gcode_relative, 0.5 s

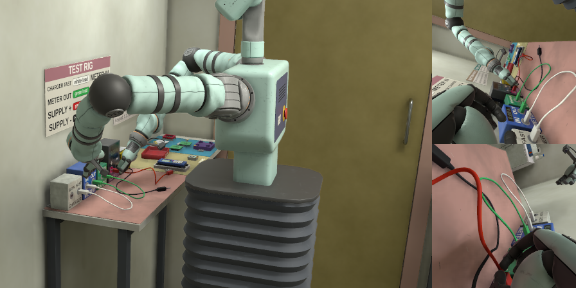R 464 -152 37, 42 -1 -91, 1 100 0, 0, tips 15 30 90, 16 45 92, 6 37 56. L 430 155 133, 42 -30 -86, 8 95 -30, 8, tips 15 -25 91, 15 -54 92, 6 -36 62. Base. Camera -278 1605 651, 22 -94 -25, -97 -24 6

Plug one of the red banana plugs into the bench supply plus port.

T1 G91 G1 X5.7 Y-0.3 Z-0.9
T1 M100 (thumb) -0.5 -1.0 0.7
T1 M100 (index) -0.3 1.3 1.0
T1 M100 (middle) 0.0 0.0 2.6
T2 G91 G1 X-0.3 Y0.1 Z0.1
